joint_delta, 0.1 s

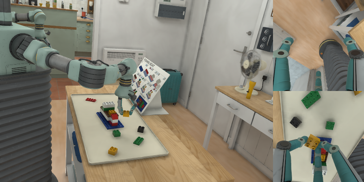R joints 53 86 -58 107 -127 104 35, 363 -511 109, 0 -1 -100, -69 72 -1, 18, tips 0 -40 146, 4 1 147, -6 1 147. L joints 105 72 -94 109 -124 122 -49, 416 407 230, 0 0 -100, 71 -71 0, 142, tips 0 82 147, 71 -41 147, -71 -41 147. Torso joints 362. Base. Camera -472 -1247 648, 73 58 -35, 65 -75 12

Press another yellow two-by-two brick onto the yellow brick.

R521478504575465556450516t500526492i469483473m531484474 B500500500
